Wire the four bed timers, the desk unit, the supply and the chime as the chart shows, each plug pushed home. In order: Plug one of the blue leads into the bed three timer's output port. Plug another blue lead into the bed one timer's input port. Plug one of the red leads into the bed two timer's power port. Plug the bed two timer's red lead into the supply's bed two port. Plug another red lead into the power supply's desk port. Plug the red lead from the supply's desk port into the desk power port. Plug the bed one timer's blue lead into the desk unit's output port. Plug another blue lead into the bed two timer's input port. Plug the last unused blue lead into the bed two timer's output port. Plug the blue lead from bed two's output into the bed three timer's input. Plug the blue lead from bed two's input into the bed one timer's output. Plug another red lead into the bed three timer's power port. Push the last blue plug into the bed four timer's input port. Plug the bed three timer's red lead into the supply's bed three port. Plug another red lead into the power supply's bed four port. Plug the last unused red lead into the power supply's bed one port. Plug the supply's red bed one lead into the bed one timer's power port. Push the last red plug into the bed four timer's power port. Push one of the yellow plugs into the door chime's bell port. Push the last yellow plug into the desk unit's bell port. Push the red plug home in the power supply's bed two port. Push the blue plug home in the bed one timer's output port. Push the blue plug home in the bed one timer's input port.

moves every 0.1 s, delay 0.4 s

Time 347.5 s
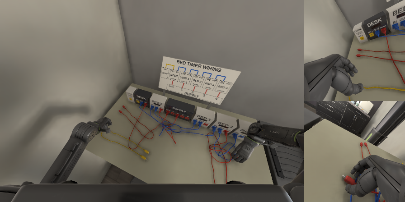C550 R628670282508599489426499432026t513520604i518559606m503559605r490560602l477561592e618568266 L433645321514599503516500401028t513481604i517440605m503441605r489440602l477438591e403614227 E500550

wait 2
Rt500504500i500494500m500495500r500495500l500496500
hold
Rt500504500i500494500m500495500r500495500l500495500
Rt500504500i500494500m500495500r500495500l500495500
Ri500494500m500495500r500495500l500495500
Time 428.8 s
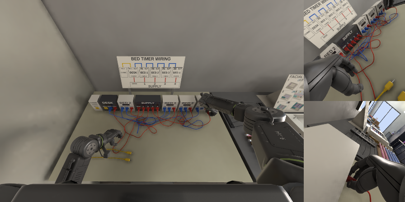C550 R607663361501599514600500490008t513527605i525546605m504549605r489546603l477543592e594579293 L450645301513599495465500406028t513481604i517440605m503441605r489440602l477438591e417617211 E500550

hold
hold
hold
R499499503t505536481i491482492m500490495
R499499505t506540477i491480490m500489494r501494497
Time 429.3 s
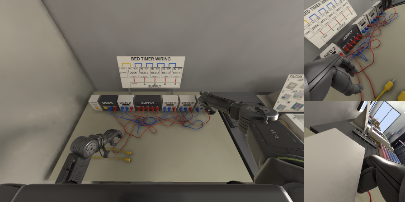C550 R607663363501599514600500491008t513527605i525546605m504549605r489546603l477543592e590580295 L450645301513599495465500406028t513481604i517440605m503441605r489440602l477438591e417617211 E500550

R499499507t506541476i492479489
R499499508i495477488m500488494
R499499507i497476488
R500499507
hold
hold
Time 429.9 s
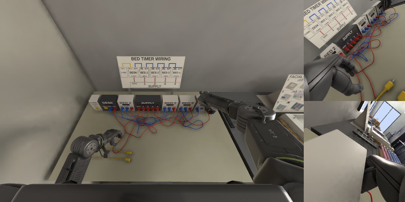C550 R607663365501599514600500491007t511528604i519548606m504549605r490546602l477543592e589580296 L450645301513599495465500406028t513481604i517440605m503441605r489440602l477438591e417617211 E500550

hold
hold
R499499500t506532485i499481492m500491496r500496498 L502507497500498500500
R499499498t502512497i500493498m500497499r500498499 L505516492500495500500
Rt500499500i500501500m500501500r500501500l500501500 L511530484500490500500
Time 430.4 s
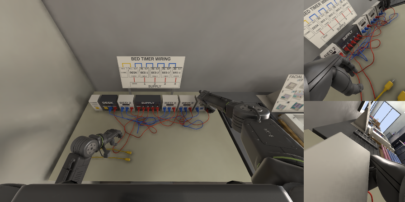C550 R607663367501599514600500491007t509528604i517548606m504549605r490546602l477543592e586581298 L450645301513599496465500406028t513481604i517440605m503441605r489440602l477438591e417617212 E500550

Rt500499500l500502500 L515540478500487500500e532493466
Rt500498499i499502499m500502499r500502500l500503500 L515540477500487500500e525491469
R499498498t500498499i500502499r500502500l500503500 L512533481500489500500e519492477
R499494498t501495500i500507500m500506500r500507500l499507500 L507521488e511495486
R499490498t502492500i500509499m500509500r500511500l499512500 Le507498493
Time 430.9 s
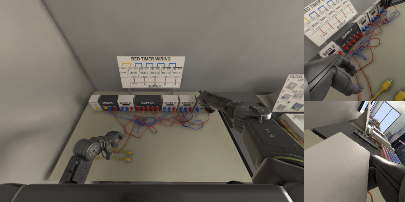C550 R607663366501599514600500491010t509527605i518549607m505550606r489547602l477543592e587581297 L451649299513599496469500405028t513481604i517440605m503441605r489440602l477438591e421617208 E500550

R498484497t503494500m499507500r500509500l500513500 L501504497
R497478494500497500500t502498500i500503499m499503500
R491468484500491500500t502500500e535473486
R483460471500483500500t501501500
R473456454500474500500l500501500
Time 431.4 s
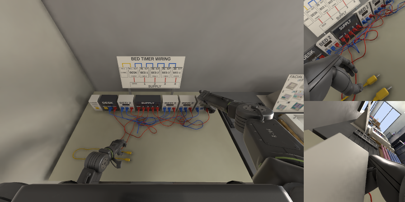C550 R607662366501599514600500491021t510522604i517556606m505556605r489554603l476551592e588580297 L455660293514599498482500402028t513481604i517440605m503441605r489440602l477438591e428614198 E500550

R465457440499467500500
R459467432499462501500
R456479428499459501500e540480448
R456490430499459501500e531487452
R459496435499462501500e523492458
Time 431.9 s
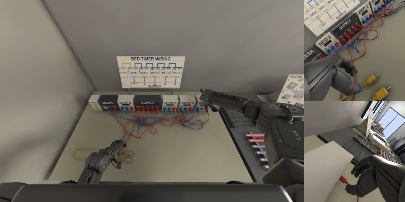C550 R603650359500599514600499506027t512520604i517559605m504559605r489559603l477560592e602570289 L456661293514599498483500402028t513481604i517440605m503441605r489440602l477438591e428614198 E500550

R466498448499470501500e517494467
R475499462500478501500
R485499477500487501500
hold
hold
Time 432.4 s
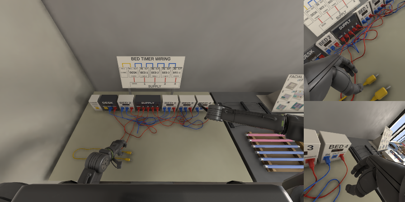C550 R587641334493599512584499555026t512520604i517559605m504559605r489559603l477561592e618562270 L456661293514599498483500402028t513481604i517440605m503441605r489440602l477438591e428614199 E500550

hold
R499500499
hold
hold
hold
